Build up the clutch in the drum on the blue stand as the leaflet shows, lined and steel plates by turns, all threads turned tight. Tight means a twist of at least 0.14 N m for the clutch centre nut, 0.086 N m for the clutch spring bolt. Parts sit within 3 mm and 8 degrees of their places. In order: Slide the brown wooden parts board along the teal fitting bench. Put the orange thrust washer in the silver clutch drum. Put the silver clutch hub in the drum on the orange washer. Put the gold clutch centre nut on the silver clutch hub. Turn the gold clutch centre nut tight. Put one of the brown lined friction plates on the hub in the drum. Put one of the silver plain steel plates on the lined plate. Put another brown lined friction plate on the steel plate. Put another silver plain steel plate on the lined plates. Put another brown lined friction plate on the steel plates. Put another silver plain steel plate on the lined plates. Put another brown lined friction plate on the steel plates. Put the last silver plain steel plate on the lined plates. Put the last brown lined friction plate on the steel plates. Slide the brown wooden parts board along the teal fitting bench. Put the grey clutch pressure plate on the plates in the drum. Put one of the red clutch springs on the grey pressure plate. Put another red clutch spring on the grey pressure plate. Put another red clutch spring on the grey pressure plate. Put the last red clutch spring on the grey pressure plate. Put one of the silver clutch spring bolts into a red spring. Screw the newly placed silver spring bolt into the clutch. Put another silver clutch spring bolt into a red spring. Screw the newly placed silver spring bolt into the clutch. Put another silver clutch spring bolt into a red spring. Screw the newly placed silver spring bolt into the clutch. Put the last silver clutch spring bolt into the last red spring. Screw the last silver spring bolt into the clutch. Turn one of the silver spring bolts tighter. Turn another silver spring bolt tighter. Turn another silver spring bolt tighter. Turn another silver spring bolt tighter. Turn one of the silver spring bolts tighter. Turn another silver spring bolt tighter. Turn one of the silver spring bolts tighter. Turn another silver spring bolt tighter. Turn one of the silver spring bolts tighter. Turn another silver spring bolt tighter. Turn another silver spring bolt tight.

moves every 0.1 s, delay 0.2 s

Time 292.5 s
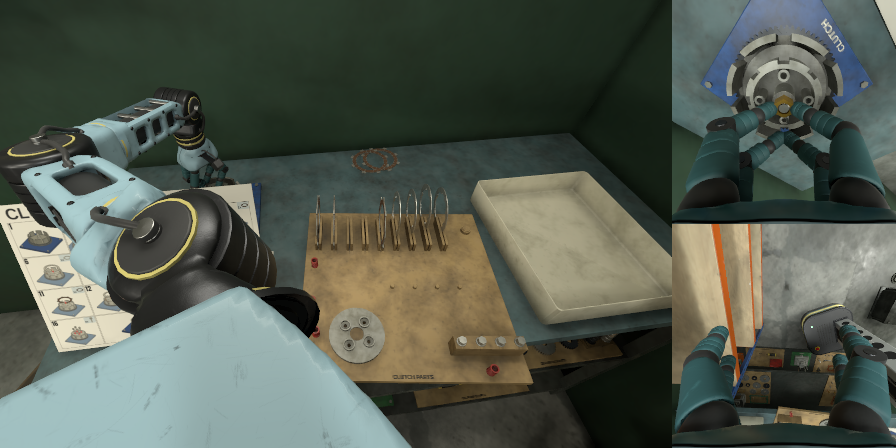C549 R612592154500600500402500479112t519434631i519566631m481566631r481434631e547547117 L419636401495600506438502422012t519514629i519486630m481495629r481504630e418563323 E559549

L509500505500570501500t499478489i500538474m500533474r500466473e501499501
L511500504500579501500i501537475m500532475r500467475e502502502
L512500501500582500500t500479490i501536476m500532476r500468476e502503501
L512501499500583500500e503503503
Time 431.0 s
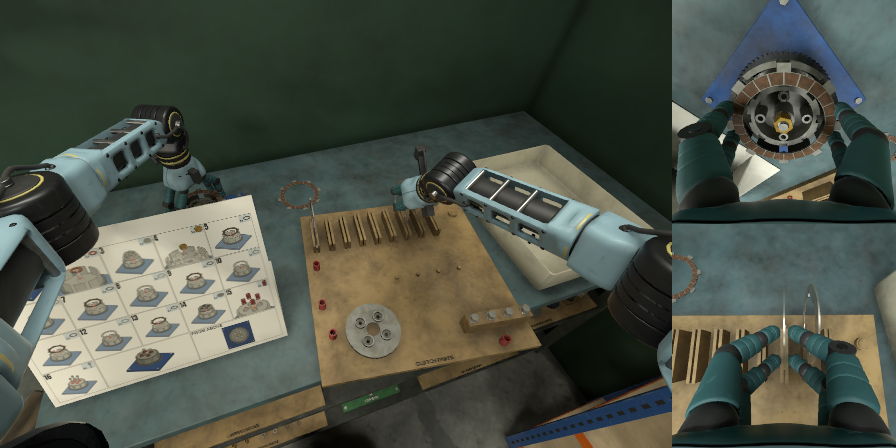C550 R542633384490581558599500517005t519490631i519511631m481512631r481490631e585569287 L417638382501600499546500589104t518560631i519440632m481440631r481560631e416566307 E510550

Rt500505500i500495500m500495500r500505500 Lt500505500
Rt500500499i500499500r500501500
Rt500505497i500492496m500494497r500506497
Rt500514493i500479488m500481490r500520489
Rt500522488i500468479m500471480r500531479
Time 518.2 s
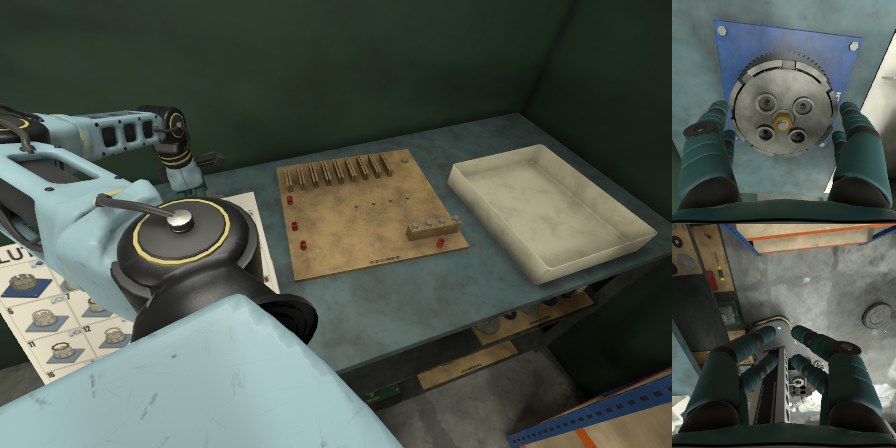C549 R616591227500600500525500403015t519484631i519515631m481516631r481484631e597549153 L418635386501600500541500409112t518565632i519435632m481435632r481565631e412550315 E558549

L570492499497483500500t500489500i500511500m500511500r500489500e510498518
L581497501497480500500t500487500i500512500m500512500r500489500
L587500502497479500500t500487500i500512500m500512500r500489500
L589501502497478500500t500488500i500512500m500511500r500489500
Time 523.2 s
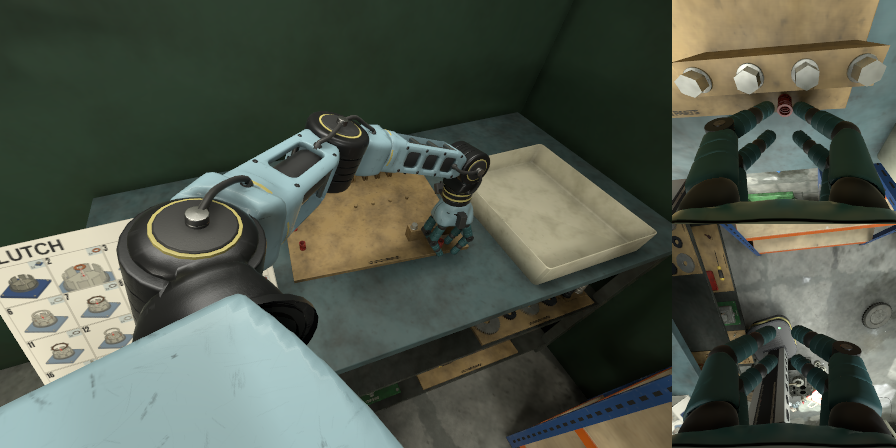C549 R615591226500600500525500403015t519484631i519515631m481516631r481484631e596549153 L564650366502599483599500515015t518515631i519484631m481485631r481517631e497569346 E558549

Lt500500499i500500499m500506500r500496501
Lm500506500r500496500
Lt500501499m500506500r500495500
Lr500495500
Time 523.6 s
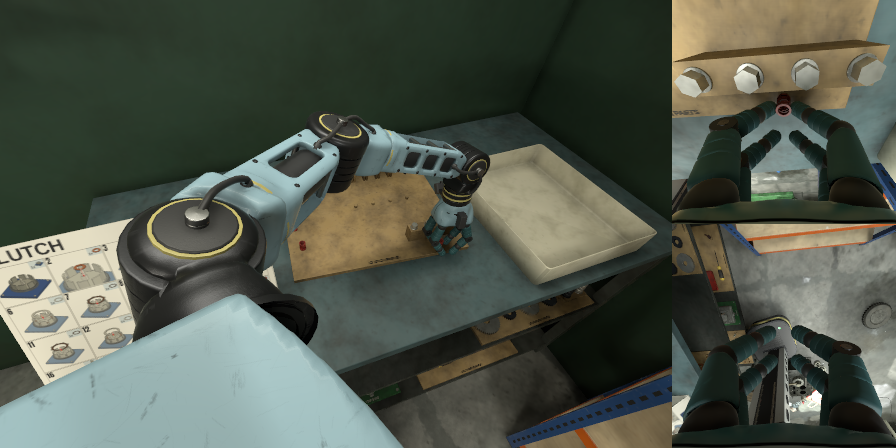C549 R615591226500600500525500403015t519484631i519515631m481516631r481484631e596549153 L564650366502599483599500515014t518514631i519484631m481492631r481512631e497569346 E558549

Lr500495500
Lr500495500
Lt500498499i500503499m500505498r500497498
Lt500494498i500509497m500511495r500491495
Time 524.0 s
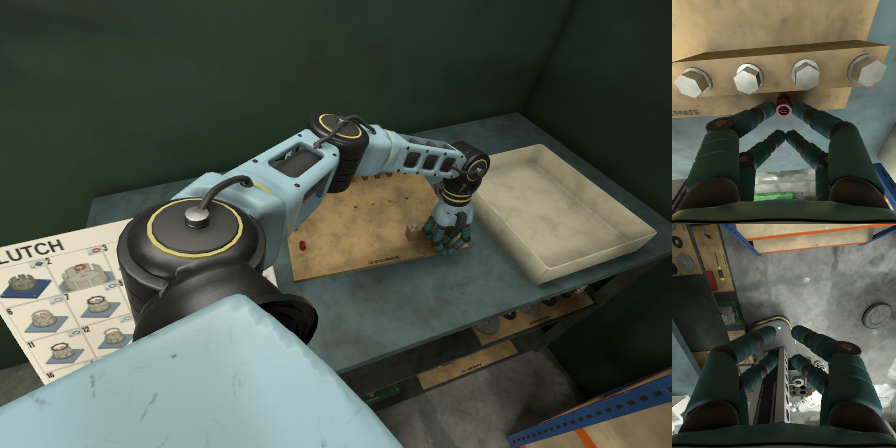C549 R615591226500600500525500403015t519484631i519515631m481516631r481484631e596549153 L564650366502599483599500515014t518515631i519484631m481495632r481509632e497569346 E558549

Lt500491496i500515494m500517491r500486492
Lt500490497i500516494m500517491r500484492
Lt500491497
hold
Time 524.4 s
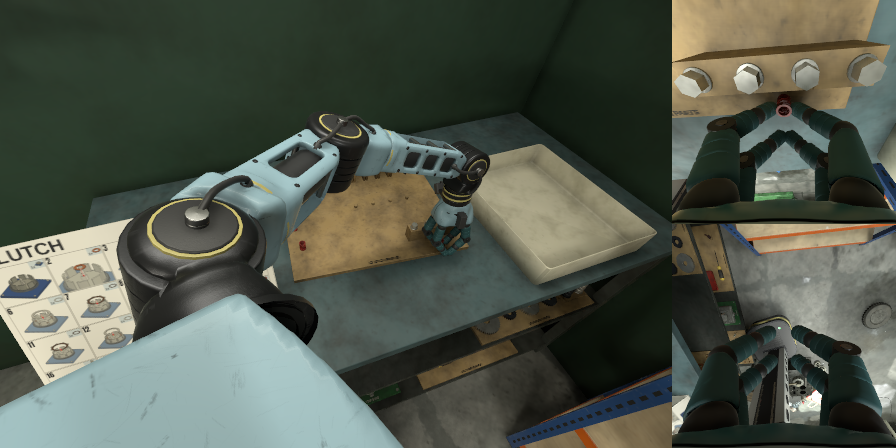C549 R615591226500600500525500403015t519484631i519515631m481516631r481484631e596549153 L564650366502599483599500515010t518513630i519486630m481496631r481507631e497569346 E558549

hold
L499488500t500493497i500512495m500514493r500487494
L496476500t500496499i500507498m500509496r500492497
L484464502500498500500t500497499i500505498m500507496r500494497
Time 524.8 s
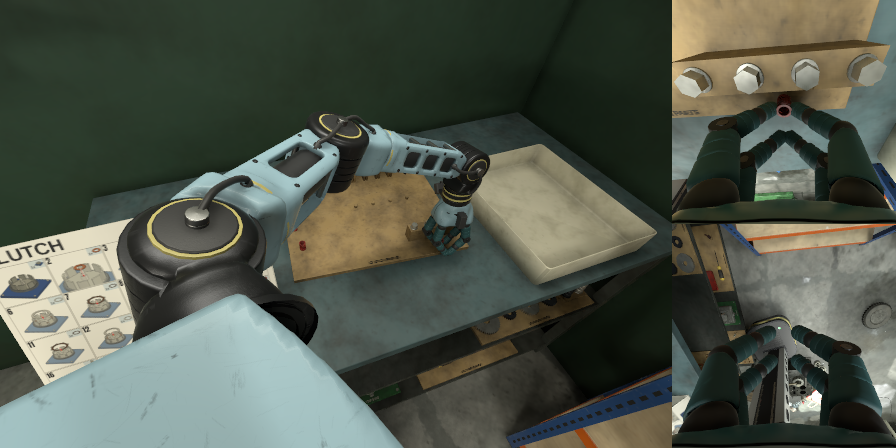C549 R615591226500600500525500403015t519484631i519515631m481516631r481484631e596549153 L564650366502599483599500515010t518513630i519487630m481496631r481507631e497568346 E558549

L469458505500497500500
L452455509500495500500t500496498i500507497m500509495r500491496
L439456513499494500500t500495498i500510497m500511495r500490496
L430459517499492500500t500494498i500511496m500512494r500488495
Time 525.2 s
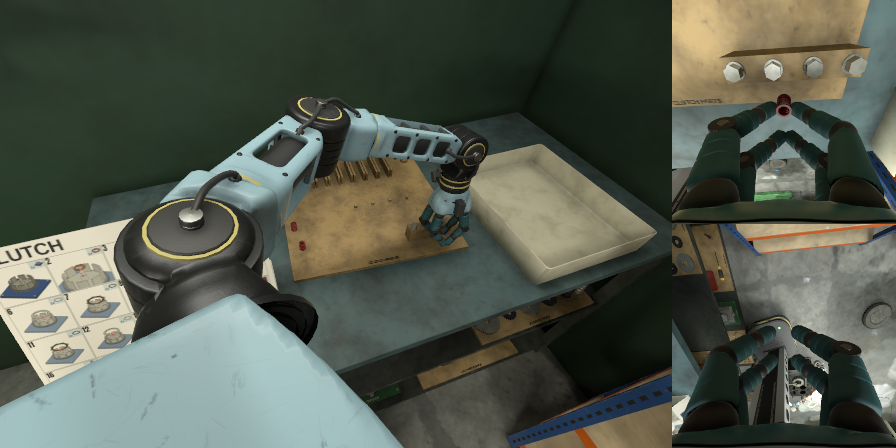C549 R615591226500600500525500403015t519484631i519515631m481516631r481484631e596549153 L557638368503599484598500517011t518513630i519486631m481496631r481508631e486562351 E558549

L425462519499492500500t500493497i500513495m500514493r500487494
L422468520499491501500t500492497i500514494m500515492r500485493
L419474520499492501500t500491496m500516491r500485492
L418482520499491501500i500514494
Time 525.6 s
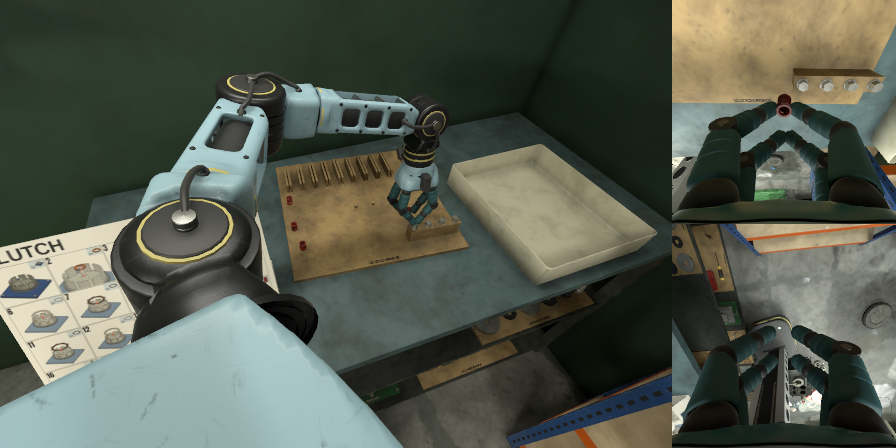C549 R615591226500600500525500403015t519484631i519515631m481516631r481484631e596549153 L536626374505599484597499526010t518513630i519487631m481497631r481508631e464557352 E558549

L416488518500491501500t500491497
L415493516500491501500
L413496513500491501500
Re501500500 L413498509499491501500e448495469
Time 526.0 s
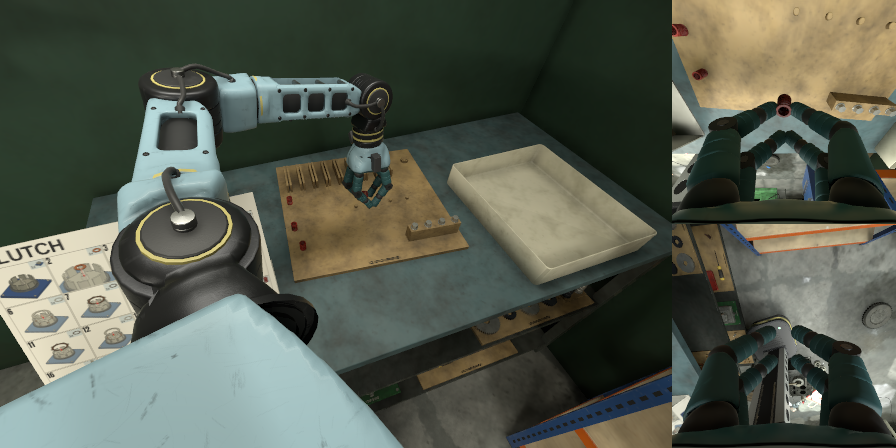C549 R615591226500600500525500403015t519484631i519515631m481516631r481484631e596549153 L511622380507599485594499535010t518513630i519487631m481497631r481507630e444553346 E558549

L412499506499491501500e451496466
L412500502500491501500e454497463
L412502498500491501500e458495461
L412503495500491501500e461496459
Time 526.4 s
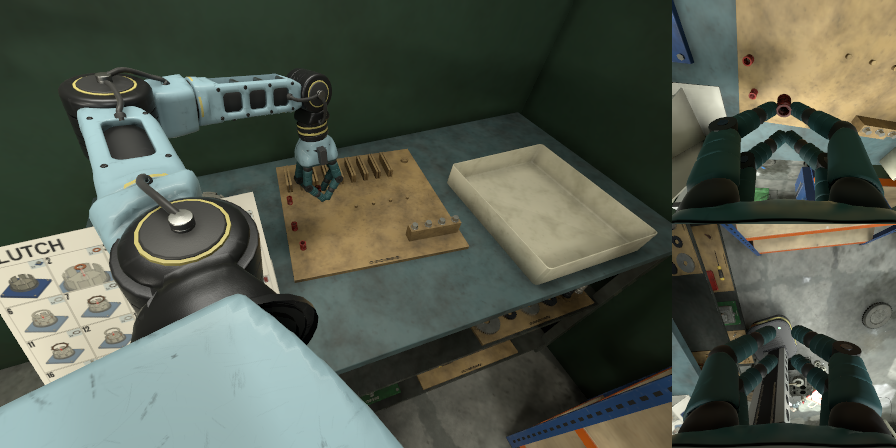C549 R615591226500600500525500403015t519484631i519515631m481516631r481484631e597549153 L484621383508599485590499544010t519513630i519487631m481497631r481507630e428551336 E558549

L411505493500491501500
L411507492500491500500
L412509492499491500500e477497466
L416510493499492501500e482499470
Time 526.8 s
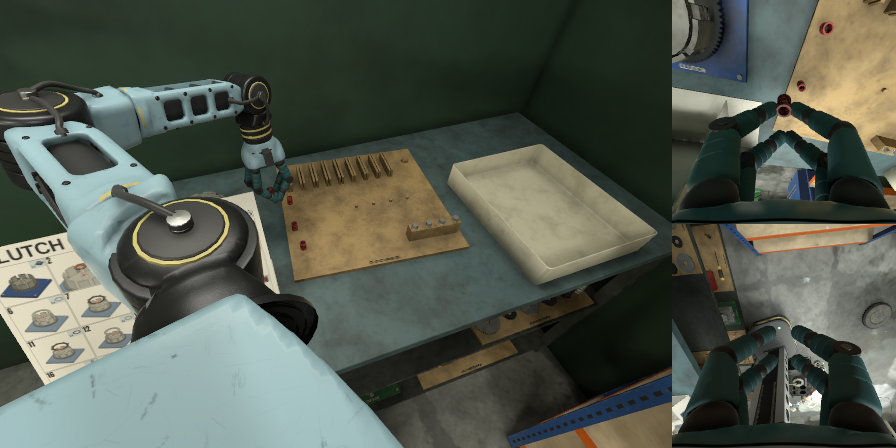C549 R615591227500600500525500403015t519484631i519515631m481516631r481484631e597549153 L457623381509599486585499552010t519513630i519487631m481497631r481507630e417550323 E558549

L422510494500492501500e487502478
L436509496500494501500
L452507497500495501500
L470504498
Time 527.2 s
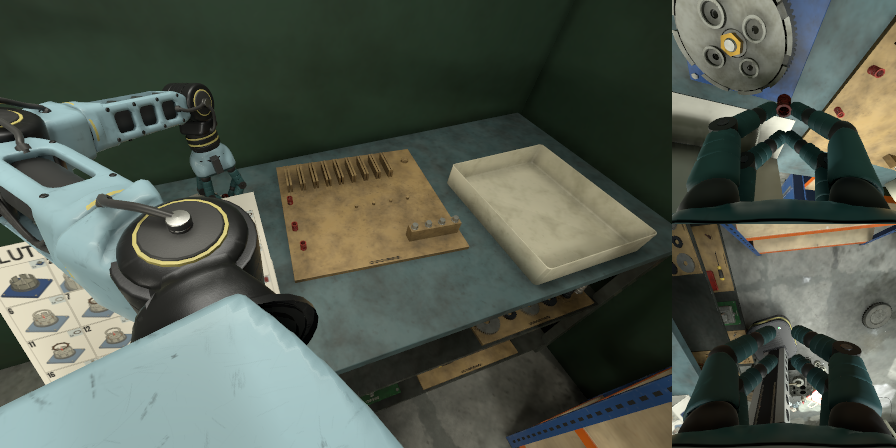C549 R616591227500600500525500403015t519484631i519515631m481516631r481484631e597549153 L433626380511598486581500559010t519513630i519487631m481497631r481507630e412550315 E558549

hold
hold
hold
hold
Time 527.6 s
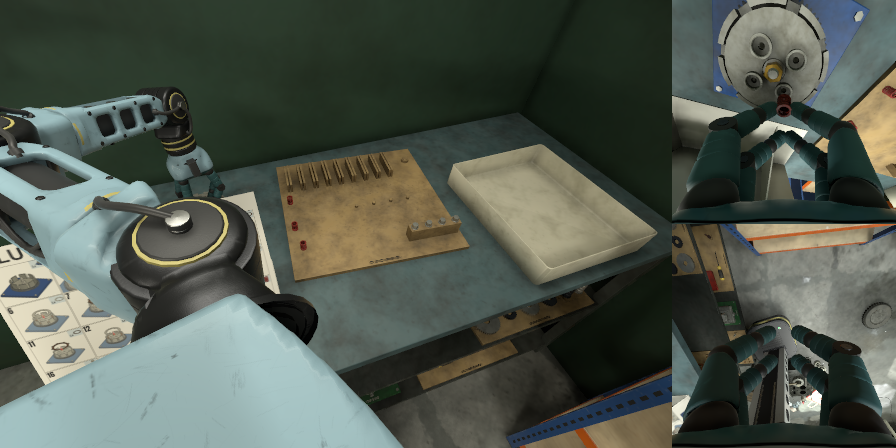C549 R616591227500600500525500403015t519484631i519515631m481516631r481484631e597549153 L426627380511598486579500561010t519513630i519487631m481497631r481507630e411550314 E558549

hold
hold
hold
hold
L501499498
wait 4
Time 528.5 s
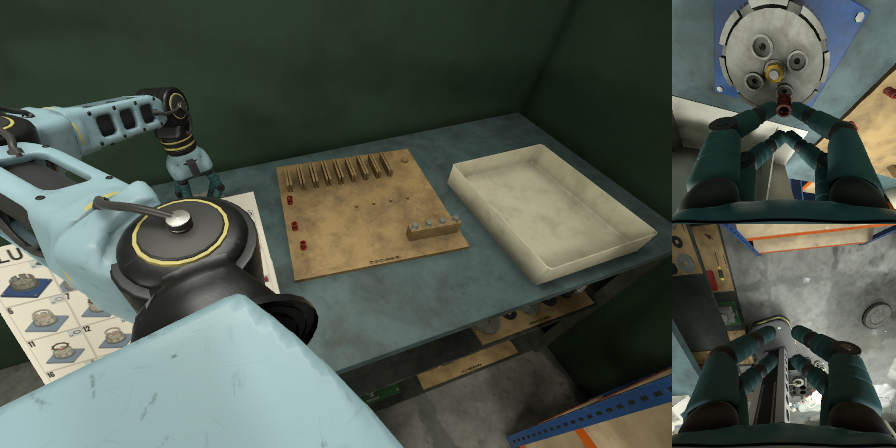C549 R616591227500600500525500403015t519484631i519515631m481516631r481484631e597549153 L426627379510599486579500561010t519513630i519487631m481497631r481507630e411550314 E558549

L500500499
L500501499
L500502499t500492497i500515494
L500504499
L499505499
L499506499
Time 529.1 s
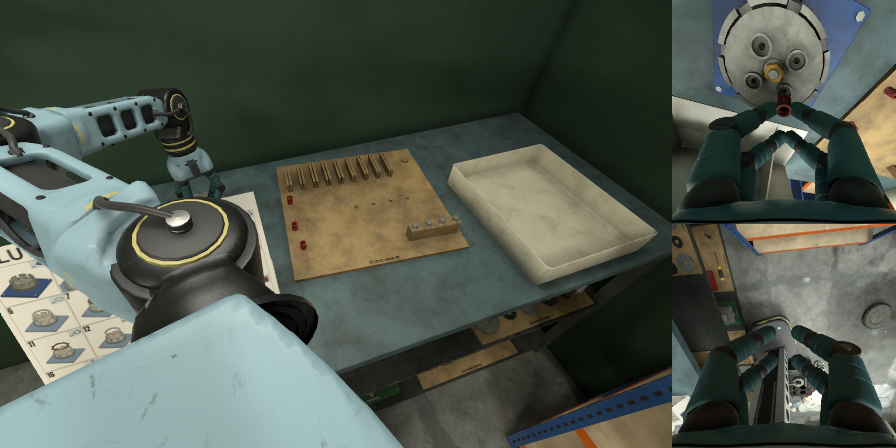C549 R616591227500600500525500403015t519484631i519515631m481516631r481484631e597549153 L426628379510599486579500561010t519513630i519487631m481497631r481507630e412550315 E558549

L499506499
L500505499
L500505499
L499506499
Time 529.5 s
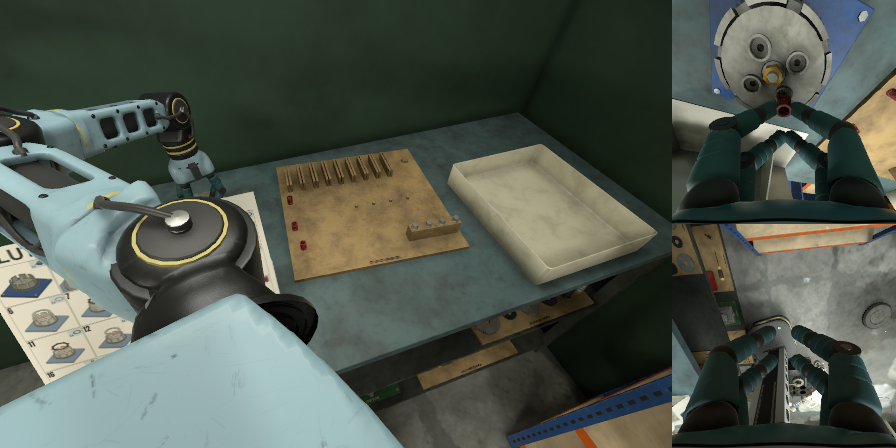C549 R616591227500600500525500403015t519484631i519515631m481516631r481484631e597549153 L426630380510599486579500561010t519513630i519487631m481497631r481507630e412551315 E558549

L499506499
L499506499
L500506498
L500506498
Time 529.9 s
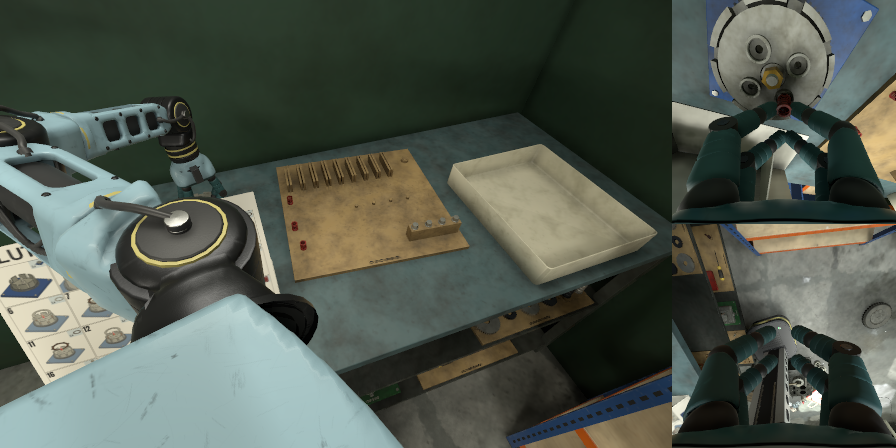C549 R616591227500600500525500403015t519484631i519515631m481516631r481484631e597549153 L426632380510599486579500561010t519513630i519487631m481497631r481507630e412551316 E558549

L500505498
hold
L500499499
hold
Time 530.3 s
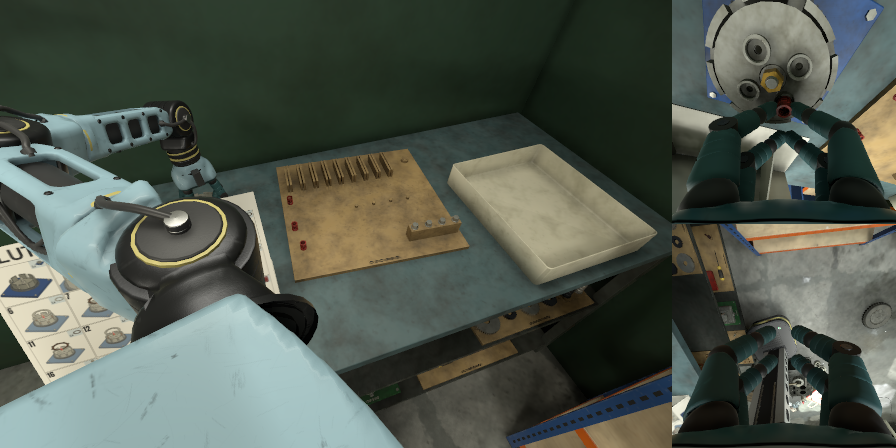C549 R616591227500600500525500403015t519484631i519515631m481516631r481484631e597549154 L426634380510599486579500561010t519513630i519487631m481497631r481507630e412552316 E558549

hold
hold
hold
hold
L499499499t500493497i500513494m500514493r500487494
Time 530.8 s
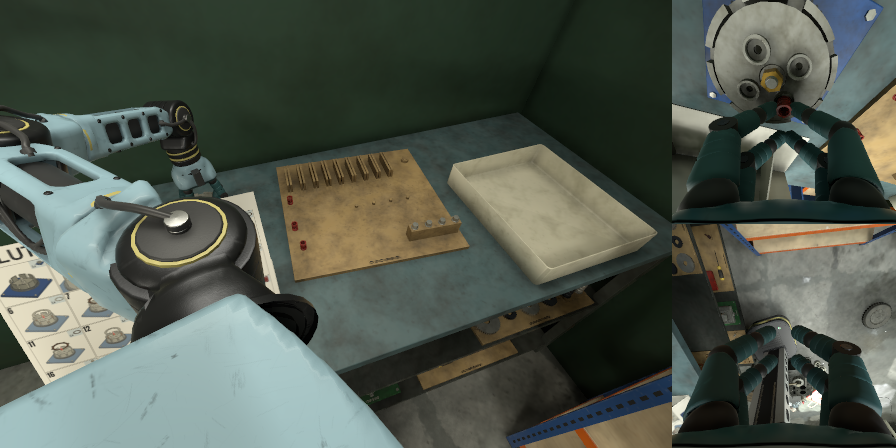C549 R616591227500600500525500403015t519484631i519515631m481516631r481484631e597549154 L426634380510599486579500561010t519513630i519487631m481497631r481507630e412551316 E558549

Lt500497499i500505498m500506497r500494498
Lt500501500i500499500m500499500r500501500
L500497499t500503500i500497500m500497500r500503500
L501489499t500505500i500495500m500495500r500505500
L504482499500502500500t500509500i500491500m500485500r500511500
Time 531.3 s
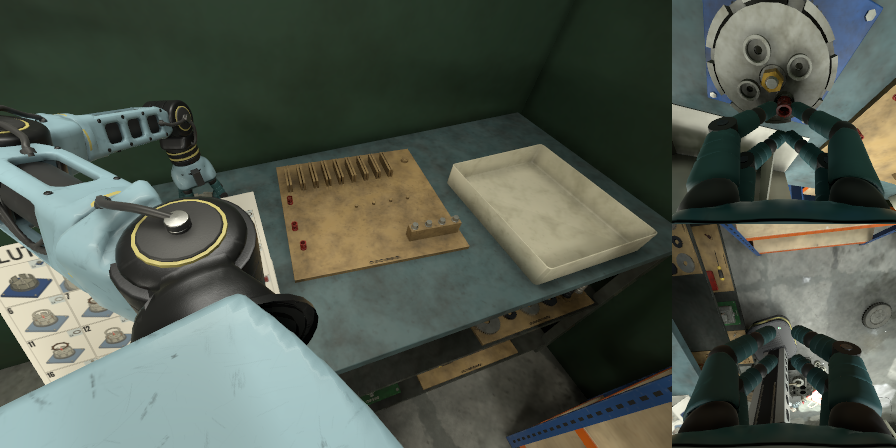C549 R616591227500600500525500403015t519484631i519515631m481516631r481484631e597549153 L426633380510599486579500561012t519514630i519486631m481495631r481509631e412551316 E558549

L519481499498510500500t500507500i500494500
L537486499497518500500t500503500i500497500m500488500r500508500
L556497500495527500500
L568506500493532500500t500499501r500502500e522506535
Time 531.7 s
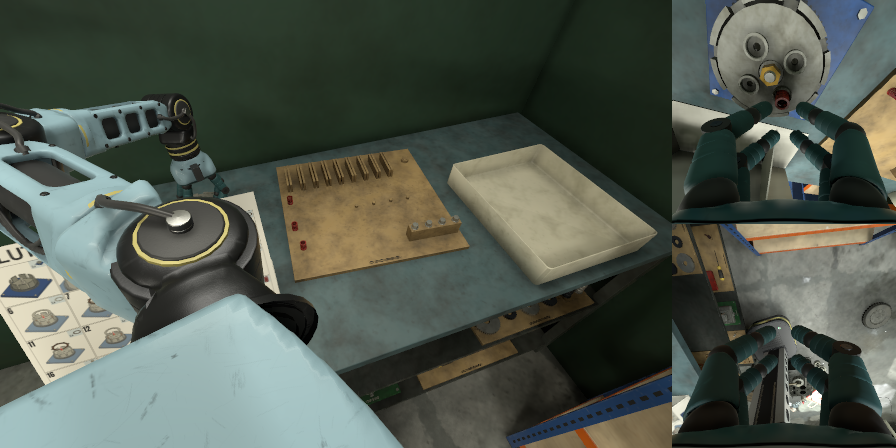C549 R616591227500600500525500403015t519484631i519515631m481516631r481484631e597549154 L429629380509598485582501558027t519522630i519478631m481483631r481518631e413550317 E558549

L574513501492535499500
L576516501491536498500r500501500
L572518500492535497500
L566519499492531496500
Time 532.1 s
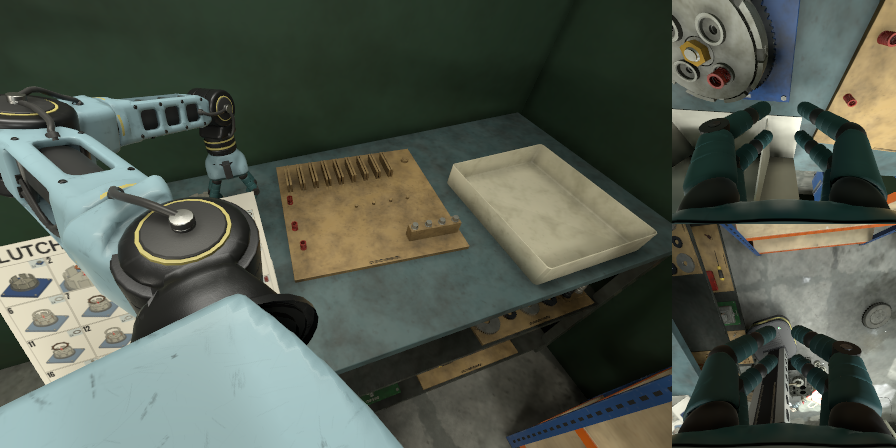C549 R615591227500600500525500403015t519484631i519515631m481516631r481484631e597549153 L449631380503597476596504527027t519521631i519479631m481479631r481520631e421551329 E558549

L553517499494525496500
L540513499495518497500
L524508499497511498500
hold
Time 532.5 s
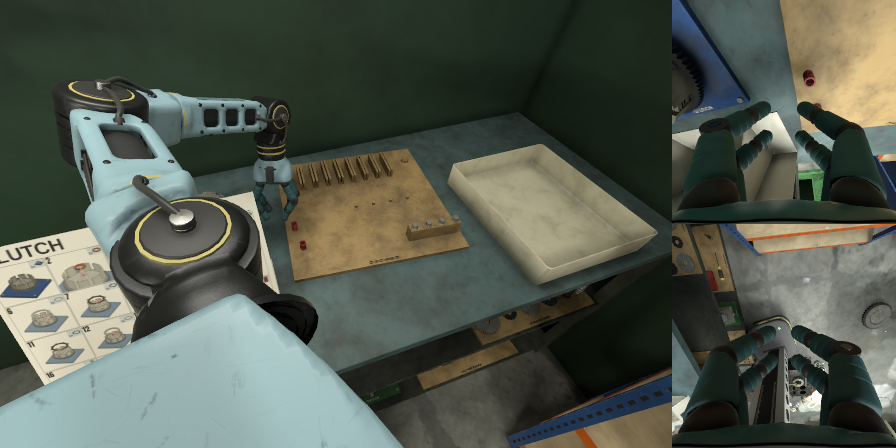C549 R615591226500600500525500403015t519484631i519515631m481516631r481484631e596549153 L468636380497595468600502495026t519521631i519479631m481479631r481521631e432553340 E558549

hold
hold
hold
hold
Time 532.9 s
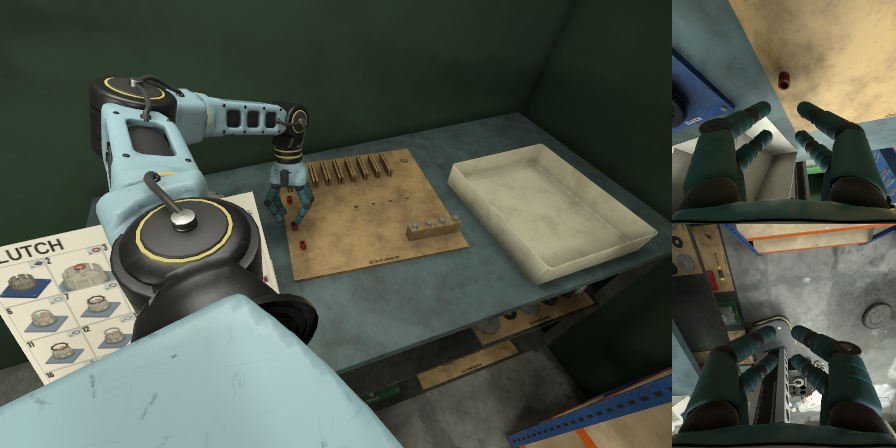C549 R615591226500600500525500403015t519484631i519515631m481516631r481484631e596549153 L472638380496594466599500488026t519521631i519479631m481479631r481521631e435554341 E558549

L499508499
L499517500
L499523500
L499524500
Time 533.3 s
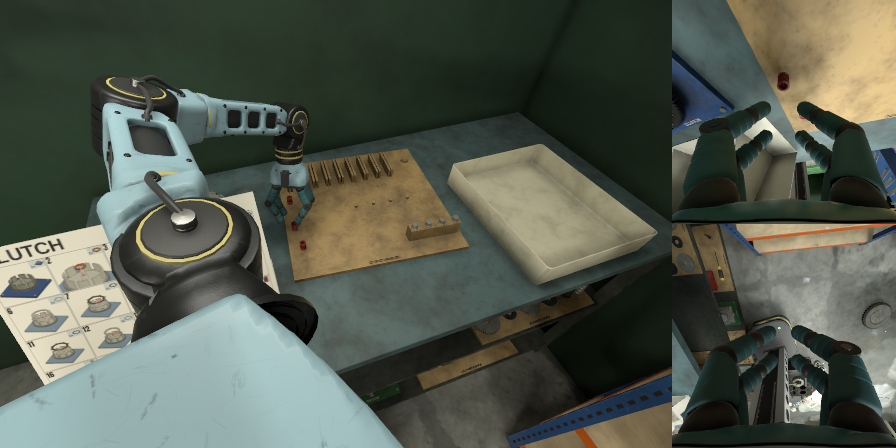C549 R615591226500600500525500403015t519484631i519515631m481516631r481484631e597549153 L472640380496594466599500488026t519521631i519479631m481479631r481521631e436554342 E558549

L499522499
L499519499
L499512499
L499507499
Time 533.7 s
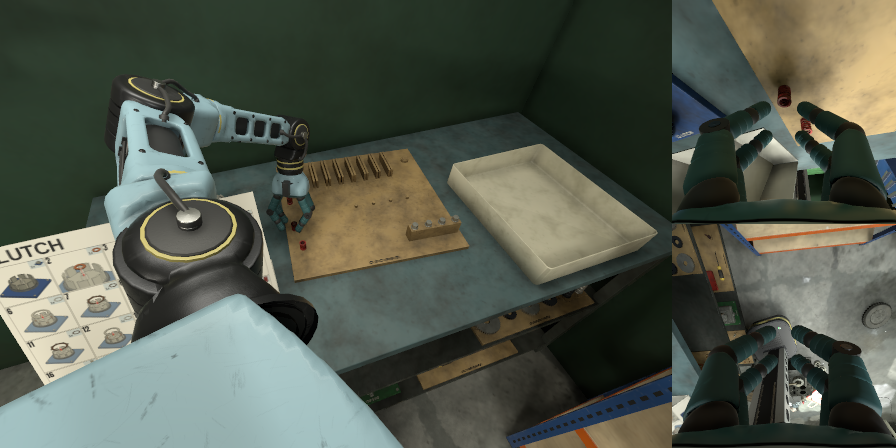C549 R615591226500600500525500403015t519484631i519515631m481516631r481484631e596549153 L472647380496594466599500488026t519521631i519479631m481479631r481521631e439555344 E558549

hold
hold
hold
Lt500494500i500504500m500505500r500495500
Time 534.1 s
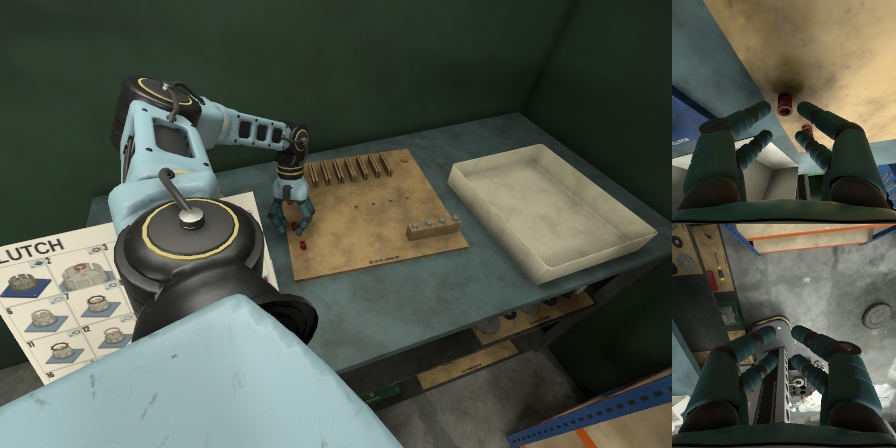C549 R615591226500600500525500403015t519484631i519515631m481516631r481484631e597549153 L472649380496594466599500488026t519521631i519479631m481479631r481521631e440556344 E558549

hold
Lt500494500i500504500m500505500
Lt500494500i500504500m500505500r500495500
Lt500494500i500504500m500505500r500495500
Lt500494500i500504500m500505500r500495500
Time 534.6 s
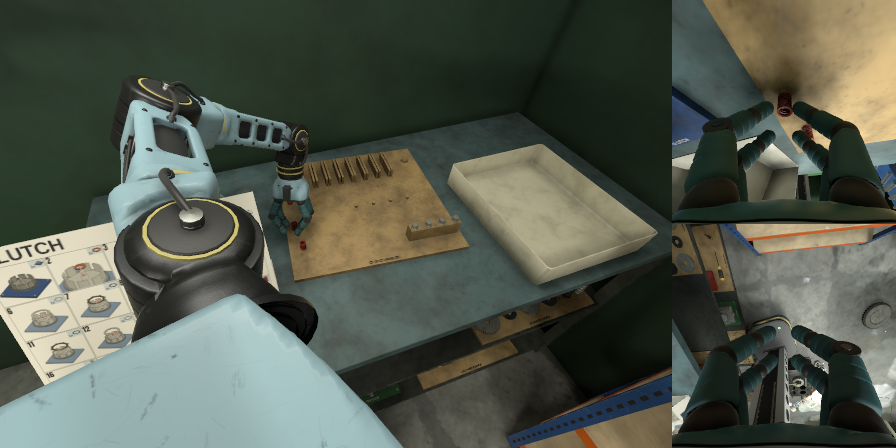C549 R615591226500600500525500403015t519484631i519515631m481516631r481484631e597549153 L472649380496594466599500488017t519515631i519482631m481483631r481517631e440556344 E558549

Lt500499499i500499500m500505500r500495500
Lm500505500r500495500
Lm500505500r500495500
Li500501500m500505500r500495500
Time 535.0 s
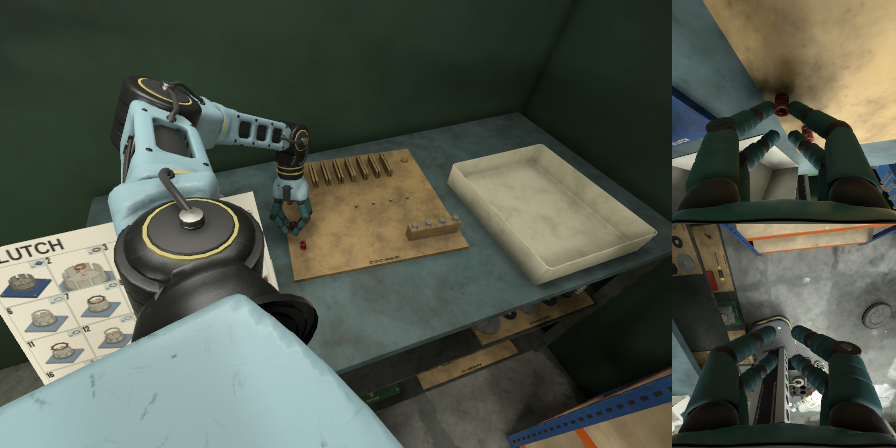C549 R615591226500600500525500403015t519484631i519515631m481516631r481484631e597549153 L472649380496594466599500488013t519512632i519483631m481489631r481511631e440556344 E558549

Li500501500m500505500r500495500
Lt500497499i500506498m500505498r500496498
Lt500493497i500512495m500510494r500490494
Lt500489495i500517493m500515491r500486491
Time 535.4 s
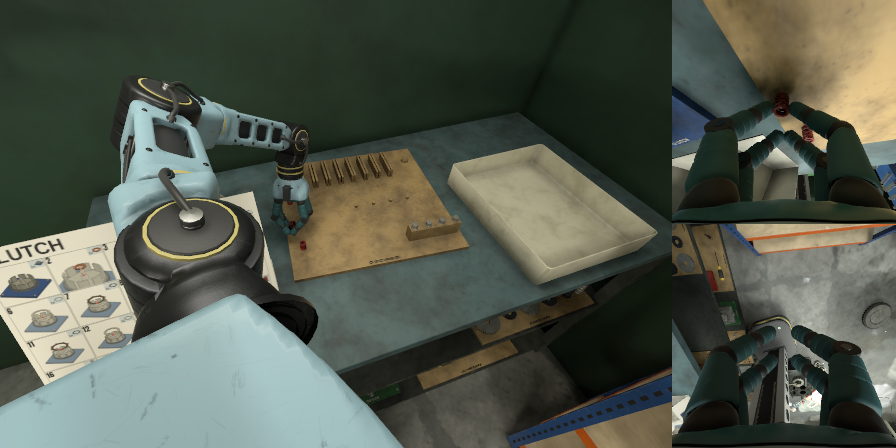C549 R615591226500600500525500403015t519484631i519515631m481516631r481484631e597549153 L472649380496594466599500488014t519512631i519482631m481493632r481507631e440556344 E558549

Lt500490496r500486492
hold
hold
L500487499
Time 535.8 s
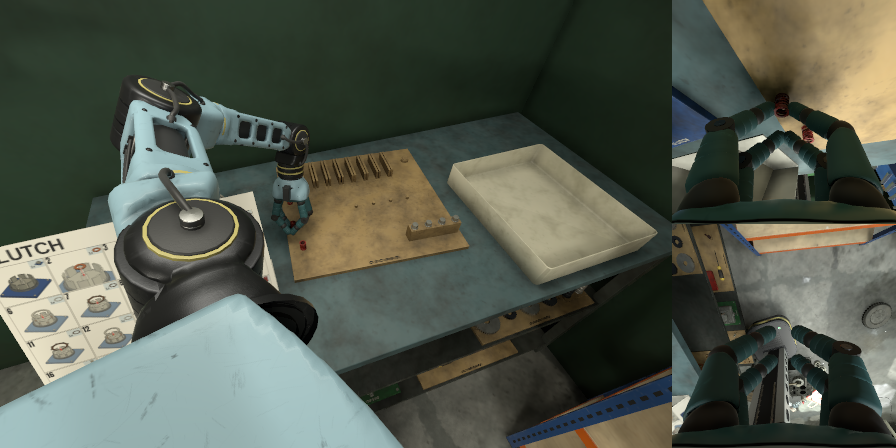C549 R615591226500600500525500403015t519484631i519515631m481516631r481484631e597549153 L472649380496594466599500488010t519510630i519484630m481495630r481506630e440556344 E558549

L498475499500501500500
L490459500500504500500
L480448501501507499500
L466441504501512499500e470493479
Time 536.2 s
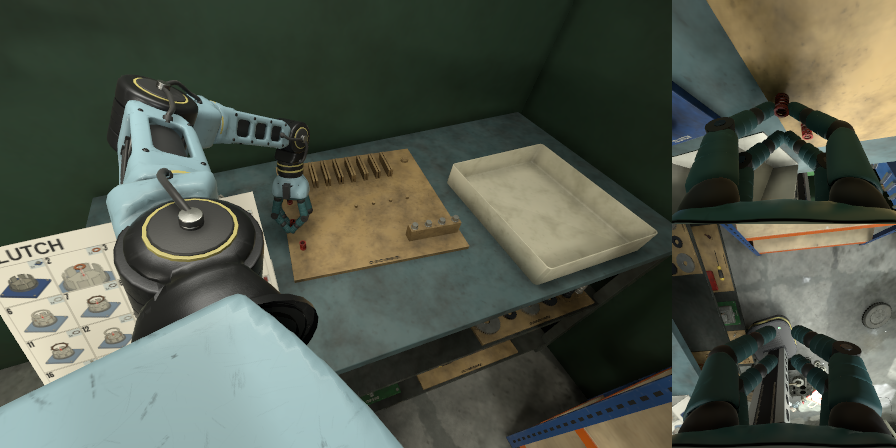C549 R615591226500600500525500403015t519484631i519515631m481516631r481484631e596549153 L472645380496594466599500487010t519510630i519484630m481495630r481506630e437554343 E558549

L453439506501516500500e469494478
L439449508501521500500e472496477
L428463510500524501500e476496479
L421480511500527501500e481498483
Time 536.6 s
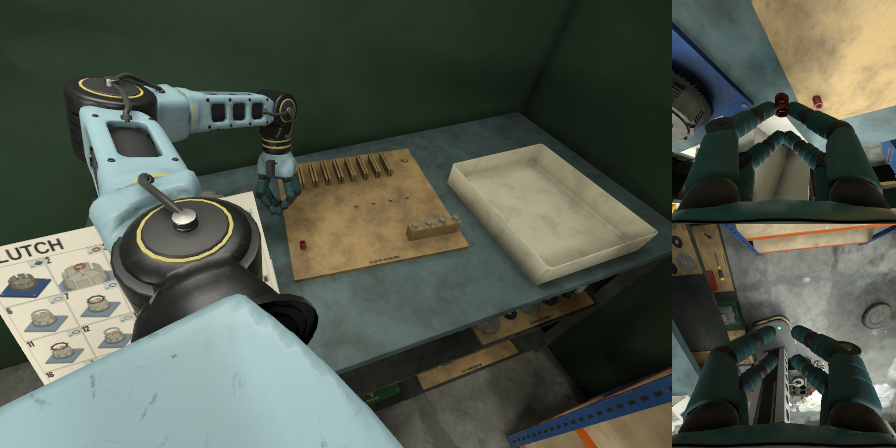C549 R615591226500600500525500403015t519484631i519515631m481516631r481484631e597549153 L459626383492595469596499472010t519510630i519484630m481495630r481506630e427552336 E558549

L417493512499529502500
L418505511499529502500
L423512511499527502500
L437514509499522502500
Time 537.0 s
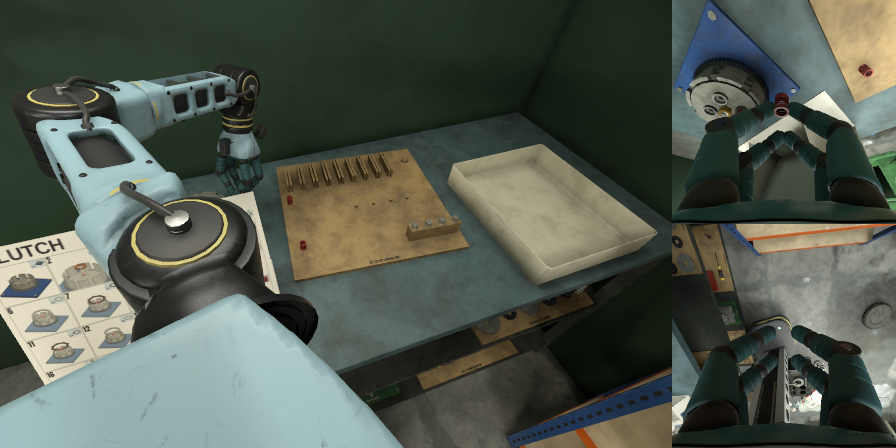C549 R615591227500600500525500403015t519484631i519515631m481516631r481484631e597549153 L438622386484595472586499449010t519510630i519484630m481495630r481506630e422551331 E558549

L453513506499517502500
L470509503
hold
hold
